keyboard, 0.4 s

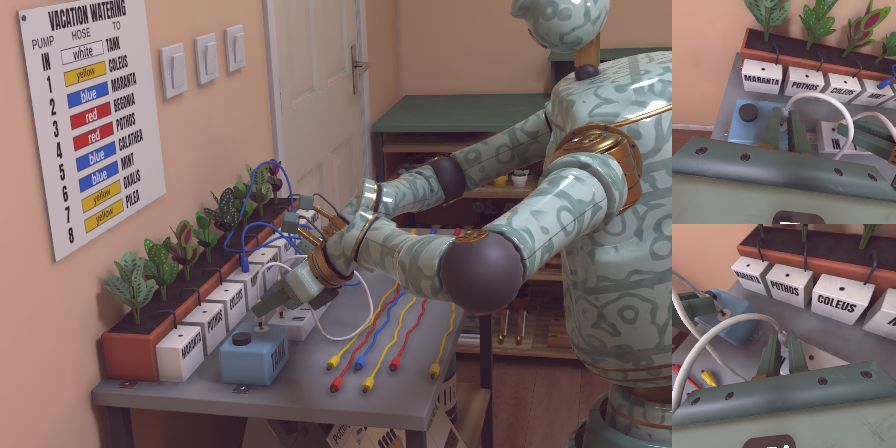R -115 565 1474, -72 62 -31, -40 0 92, 12. L -138 533 1354, -76 56 32, 38 -1 92, 12. Base. Camera 632, -2 29 96, 100 6 0

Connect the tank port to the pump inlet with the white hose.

R> a1 f7 x12 L> a1 f7 w1 x12
